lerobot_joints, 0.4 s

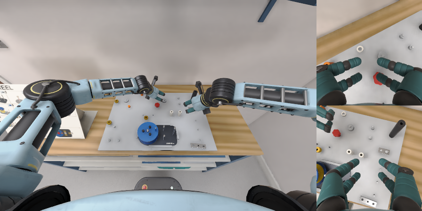R joints 103 62 -110 129 -112 64 -32, 464 -178 144, 41 12 -90, 26 -97 -1, 42, tips 19 -29 131, 19 29 131, -19 29 131, -19 -29 131. L joints 86 21 -106 79 -114 43 -49, 618 13 73, 49 -29 -82, -51 -86 0, 28, tips 19 22 109, 19 -22 109, -19 -22 109, -19 22 109. Torso joints 748. Base. Head 0 52. Camera 130 -1 581, 62 0 -78, 0 -100 0
{"right_j1.pos": 103.1, "right_j2.pos": 61.6, "right_j3.pos": -110.3, "right_j4.pos": 128.6, "right_j5.pos": -112.2, "right_j6.pos": 64.1, "right_j7.pos": -32.0, "right_grip.pos": 37, "right_thumb_x.pos": 18.5, "right_thumb_y.pos": -29.1, "right_thumb_z.pos": 130.9, "right_index_x.pos": 18.6, "right_index_y.pos": 28.9, "right_index_z.pos": 131.2, "right_middle_x.pos": -18.6, "right_middle_y.pos": 29.2, "right_middle_z.pos": 131.5, "right_ring_x.pos": -18.6, "right_ring_y.pos": -29.3, "right_ring_z.pos": 131.2, "left_j1.pos": 85.8, "left_j2.pos": 21.4, "left_j3.pos": -105.8, "left_j4.pos": 79.5, "left_j5.pos": -113.6, "left_j6.pos": 43.2, "left_j7.pos": -49.4, "left_grip.pos": 25, "left_thumb_x.pos": 18.5, "left_thumb_y.pos": 21.7, "left_thumb_z.pos": 108.9, "left_index_x.pos": 18.6, "left_index_y.pos": -22.1, "left_index_z.pos": 109.2, "left_middle_x.pos": -18.6, "left_middle_y.pos": -22.3, "left_middle_z.pos": 109.0, "left_ring_x.pos": -18.6, "left_ring_y.pos": 22.2, "left_ring_z.pos": 109.2, "t1.pos": 747.6, "forward.pos": 0.0, "left.pos": 0.0, "turn_left.pos": 0.0, "pan.pos": 0.1, "tilt.pos": 51.5}

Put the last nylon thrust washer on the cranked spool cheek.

{"right_j1.pos": 103.0, "right_j2.pos": 61.6, "right_j3.pos": -110.3, "right_j4.pos": 128.6, "right_j5.pos": -112.1, "right_j6.pos": 64.1, "right_j7.pos": -32.1, "right_grip.pos": 37, "right_thumb_x.pos": 18.5, "right_thumb_y.pos": -29.5, "right_thumb_z.pos": 130.9, "right_index_x.pos": 18.6, "right_index_y.pos": 29.3, "right_index_z.pos": 131.2, "right_middle_x.pos": -18.6, "right_middle_y.pos": 28.9, "right_middle_z.pos": 131.5, "right_ring_x.pos": -18.6, "right_ring_y.pos": -29.3, "right_ring_z.pos": 131.2, "left_j1.pos": 82.3, "left_j2.pos": 14.4, "left_j3.pos": -104.6, "left_j4.pos": 64.4, "left_j5.pos": -111.8, "left_j6.pos": 39.1, "left_j7.pos": -54.0, "left_grip.pos": 25, "left_thumb_x.pos": 18.5, "left_thumb_y.pos": 21.9, "left_thumb_z.pos": 109.6, "left_index_x.pos": 18.6, "left_index_y.pos": -21.9, "left_index_z.pos": 109.1, "left_middle_x.pos": -18.6, "left_middle_y.pos": -22.1, "left_middle_z.pos": 108.9, "left_ring_x.pos": -18.6, "left_ring_y.pos": 21.9, "left_ring_z.pos": 109.1, "t1.pos": 747.6, "forward.pos": 0.0, "left.pos": 0.1, "turn_left.pos": 0.0, "pan.pos": 0.1, "tilt.pos": 51.5}
